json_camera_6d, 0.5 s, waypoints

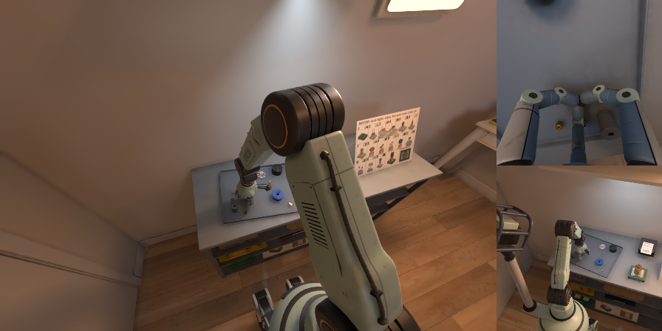R -4 163 790, 0 66 75, -59 60 -53, 5, tips 0 -9 129, 11 4 131, -10 3 131. Base. Camera 1515, 0 -67 -74
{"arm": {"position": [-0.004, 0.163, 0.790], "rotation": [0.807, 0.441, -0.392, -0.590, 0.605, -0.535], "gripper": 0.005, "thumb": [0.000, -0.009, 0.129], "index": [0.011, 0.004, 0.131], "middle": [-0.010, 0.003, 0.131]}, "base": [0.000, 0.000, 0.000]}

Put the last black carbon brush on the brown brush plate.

{"arm": {"position": [-0.004, 0.156, 0.781], "rotation": [0.807, 0.441, -0.392, -0.590, 0.604, -0.535], "gripper": 0.000, "thumb": [0.000, -0.008, 0.129], "index": [0.004, 0.002, 0.127], "middle": [-0.003, 0.001, 0.126]}, "base": [0.000, 0.000, 0.000]}
